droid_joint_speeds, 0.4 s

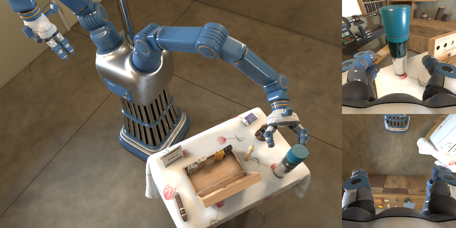R joints -37 28 15 61 -20 106 -42, 376 46 1382, 0 0 -100, 0 100 0, 115, tips 0 -72 116, 15 70 117, -15 70 117. L joints 83 40 -20 71 108 66 -35, 155 855 1098, 79 55 -26, 57 -82 0, 84, tips 0 55 116, 15 -51 117, -15 -51 117. Torso joints 246. Camera 657 758 1932, -40 -33 -85, -54 84 -8

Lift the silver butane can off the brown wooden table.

[0.00, 0.00, 0.00, 0.00, 0.00, 0.00, 0.00, 0.00, 0.000, 0.000, 0.000, 0.000, 0.000, 0.000, 0.000, 0.000, 0.000, -0.07, 0.31, 0.05, -0.50, 0.01, -0.22, 0.18, 0.39, 0.000, -0.010, 0.000, 0.000, 0.013, 0.000, 0.000, 0.013, 0.000, 0.000]
